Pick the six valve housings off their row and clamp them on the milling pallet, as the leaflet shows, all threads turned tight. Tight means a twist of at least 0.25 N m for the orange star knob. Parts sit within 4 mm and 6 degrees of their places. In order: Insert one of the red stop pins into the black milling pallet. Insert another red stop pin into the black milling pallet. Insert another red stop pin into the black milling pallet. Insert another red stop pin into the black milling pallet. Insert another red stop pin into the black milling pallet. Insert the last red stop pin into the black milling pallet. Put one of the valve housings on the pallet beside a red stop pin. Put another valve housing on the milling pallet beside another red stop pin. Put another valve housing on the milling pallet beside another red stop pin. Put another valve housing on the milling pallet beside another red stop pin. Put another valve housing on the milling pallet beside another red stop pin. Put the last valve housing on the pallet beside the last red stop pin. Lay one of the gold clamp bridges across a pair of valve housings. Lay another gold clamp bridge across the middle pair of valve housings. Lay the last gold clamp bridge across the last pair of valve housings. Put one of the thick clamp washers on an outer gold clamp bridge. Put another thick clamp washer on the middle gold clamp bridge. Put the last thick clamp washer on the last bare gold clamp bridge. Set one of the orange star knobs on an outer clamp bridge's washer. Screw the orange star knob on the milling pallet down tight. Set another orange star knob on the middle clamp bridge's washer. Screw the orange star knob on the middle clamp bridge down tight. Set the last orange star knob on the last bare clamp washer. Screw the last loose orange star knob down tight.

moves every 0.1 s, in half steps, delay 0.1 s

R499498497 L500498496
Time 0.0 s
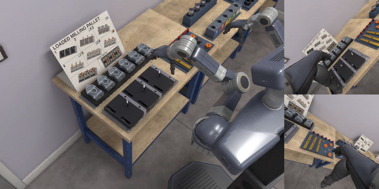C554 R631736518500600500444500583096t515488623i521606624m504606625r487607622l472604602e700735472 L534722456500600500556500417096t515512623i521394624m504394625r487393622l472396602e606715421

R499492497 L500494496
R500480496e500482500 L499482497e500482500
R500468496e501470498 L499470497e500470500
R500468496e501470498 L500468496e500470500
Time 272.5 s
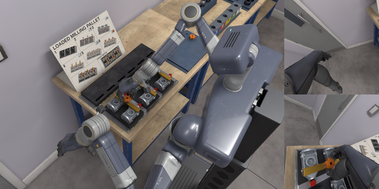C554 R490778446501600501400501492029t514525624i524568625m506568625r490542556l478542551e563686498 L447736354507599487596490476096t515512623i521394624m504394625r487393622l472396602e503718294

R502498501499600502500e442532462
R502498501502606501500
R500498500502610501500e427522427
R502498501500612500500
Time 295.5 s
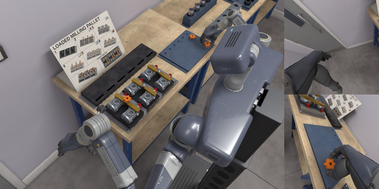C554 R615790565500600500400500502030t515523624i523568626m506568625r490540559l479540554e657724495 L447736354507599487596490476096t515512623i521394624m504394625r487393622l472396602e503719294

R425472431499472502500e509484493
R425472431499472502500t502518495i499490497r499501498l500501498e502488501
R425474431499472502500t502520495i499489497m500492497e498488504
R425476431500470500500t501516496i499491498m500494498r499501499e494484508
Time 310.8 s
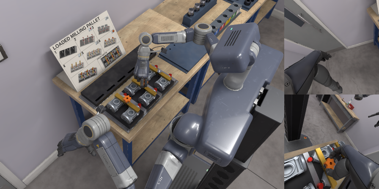C554 R512778473500600501478501403029t515525624i524568625m506568625r490540560l479540554e589727514 L447736354507599487596490476096t515512623i521394624m504394625r487393622l472396602e504718293

R504498502499592502500e568480510
R504500502499582502500
R502500501502576501500r499501499l500501499
R503500499502574501500e514476504
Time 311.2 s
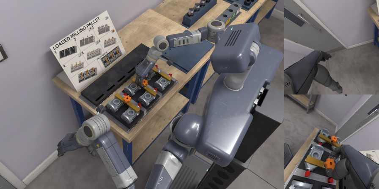C554 R512778473500600500419500441029t515525624i524568625m506568625r490541557l478541552e605723516 L447736354507599487596490476096t515512623i521394624m504394625r487393622l472396602e504718293

R504500500500572500500
R504500500498574499500m500490497r500501499
R503500499500578500500
R502500501502582501500
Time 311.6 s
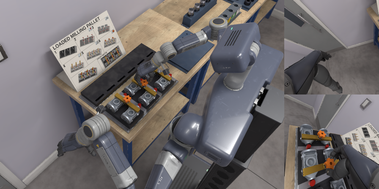C554 R512778473500600500400500492029t515525624i524568625m506568625r490542557l478541551e606720516 L447736354507599487596490476096t515512623i521394624m504394625r487393622l472396602e504718293

R502500501500592500500e423534486
R502500501500604500500
R502500501500610500500e382534464
R502500501501612498500e378518456
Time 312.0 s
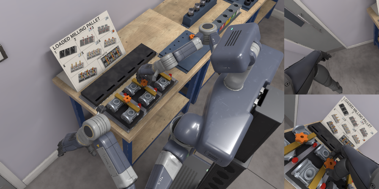C554 R512778473500600499418500557029t515524624i524568625m507568625r490543556l478541551e591728514 L447736354507599487596490476096t515512623i521394624m504394625r487393622l472396602e504718293

R502500501502612496500e379484452
R503500499502610496500e393454456
R503498499503574499500e434460471
R502498501503530499500
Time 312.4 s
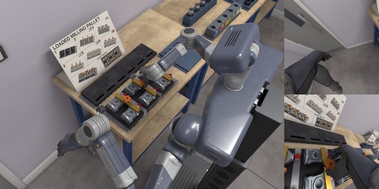C554 R512778473499600500487500599029t514524624i524568625m507568625r490543556l478541551e567726505 L447736354507599487596490476096t515512623i521394624m504394625r487393622l472396602e504718293

R504498502t505521494
hold
Rt504518496i498491498m499491497
Rt501508499i499496499m500497499e499492502
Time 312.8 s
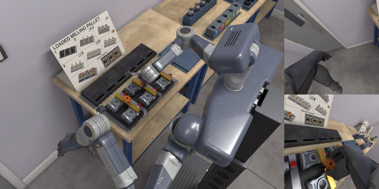C554 R512778473499600501500499600029t515524624i524568625m507568625r490543556l478541551e564724503 L447736354507599487596490476096t515512623i521394624m504394625r487393622l472396602e504718293

Rt499500500i500501500m500501500e496482500
Rt499498500i500502500m501502500
R503500499498498499500t499498500i500503500m500503500e496476500
R502500501498462499500t499497500i500504500m500504500e517456516
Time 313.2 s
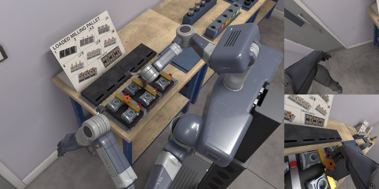C554 R512778473500600501500499600033t515522624i524570625m506569626r490543556l478541551e563722503 L447736354507599487596490476096t515512623i521394624m504394625r487393622l472396602e504718293

R502500501500418500500t500495500i500505500m500506500r500499502l500499502e553450538
R506498501500396500500t501497500r500498506l501498505e582454548
R506498501500390500500l500499504e601456548
R504498500500390500500
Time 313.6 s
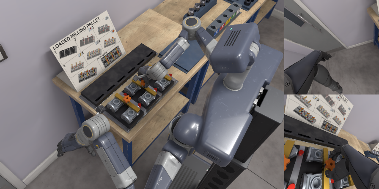C554 R512778473500600500452500588042t514518624i524575625m506576626r490541559l478540554e573712510 L447736354507599487596490476096t515512623i521394624m504394625r487393622l472396602e504718293

R503498499498390499500r500500502l500500502e612468529
R503500499497402501500r500500502e593462516
R502498501499416502500r500500502
R502498501499424502500r500500502l501500502
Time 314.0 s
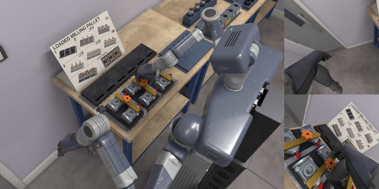C554 R512778473501600501404501527043t515518624i524575625m507576626r490541563l478540557e594704516 L447736354507599487596490476096t515512623i521394624m504394625r487393622l472396602e504718293

R502498501497434501500r500500502
R499496502497444501500e517494501
R499498502499448502500l500499501e517536507
R502498501499446502500e518568510
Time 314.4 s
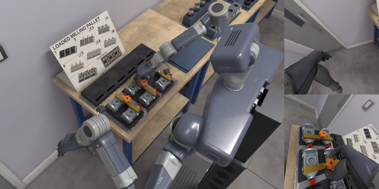C554 R513778473501600501403501477043t515518624i524575625m507576626r490541565l479540559e601697516 L447736354507599487596490476096t515512623i521394624m504394625r487393622l472396602e504718293

R502500501500440500500e511590509
R502500501500432500500
R503498499500424500500e473564497
R501498498500412500500
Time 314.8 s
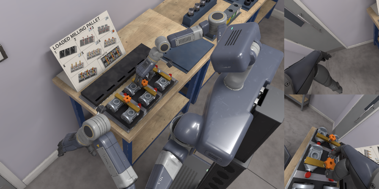C554 R512778473500600501422501437043t515518624i524575625m507576626r490541566l478539560e603713517 L447736354507599487596490476096t515512623i521394624m504394625r487393622l472396602e504718293

R501500498500398500500e419530487
R503500499500392500500
R503498499500390500500e395500472
R503500499500388500500
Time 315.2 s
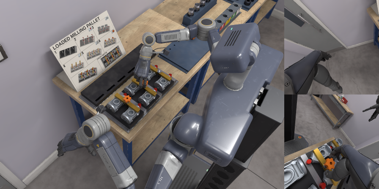C554 R512778473500600500484500401043t515518624i524575625m507576626r490541566l478539560e588721514 L447736354507599487596490476096t515512623i521394624m504394625r487393622l472396602e504718293

R502500501503388499500e395486455
R502500501503390499500e398474449
R502498501503390499500
R502498501503422499500e441476461
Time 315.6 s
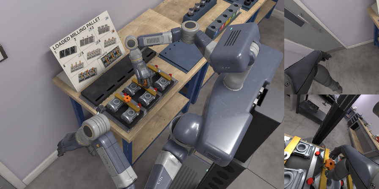C554 R512778473500600499562499422043t515518624i524575625m507576626r490541566l478539560e566718506 L447736354507599487596490476096t515512623i521394624m504394625r487393622l472396602e504718293

R501498503504468500500
R503500503504492502500
R503500503
hold
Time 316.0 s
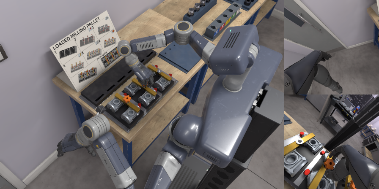C554 R512777473500600500586500449043t515518624i524575625m507576626r490541566l478539560e559715501 L447736354507599487596490475096t515512623i521394624m504394625r487393622l472396602e503718294

hold
hold
hold
Re498516499
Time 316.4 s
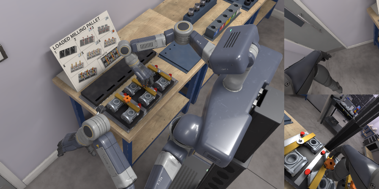C554 R512778473500600500586500449043t515518624i524575625m507576626r490541566l478539560e559715501 L447736354507599487596490475096t515512623i521394624m504394625r487393622l472396602e503718293

Re504530500
Rt500504500i500496500m500496500e503530499
Rt500505500i500495500m500494500
Rt500505500i500495500m500494500
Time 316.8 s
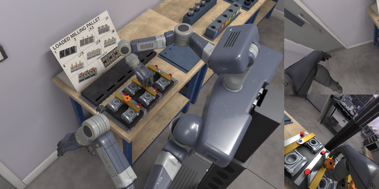C554 R512777473500600500586500449042t515518624i524575625m507575626r490541566l478539560e560719501 L447736354507599487596490476096t515512623i521394624m504394625r487393622l472396602e503718293

Rt500504500i500494500m500494500
Rt500504500i500494500m500494500
Rt500501500i499499500m500498500
R502500501500506500500t501508498i499496499m500496498l501500499
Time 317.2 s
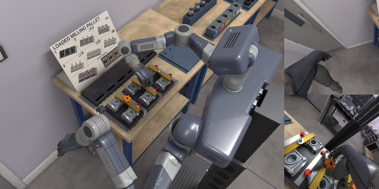C554 R512778473500600500586500449032t515523625i525569626m507569626r490541566l478539560e560719501 L447736354507599487596490476096t515512623i521394624m504394625r487393622l472396602e503719294

R502500501500542500500t501517496i498492498m499492497r500500497l501500497
R502500501499584502500t502522494i499489497m499489496
R504500502499606502500r500500497l501500497e579524545
R504500502499610502500t502521494i498487497m500488496r500500497l501501497
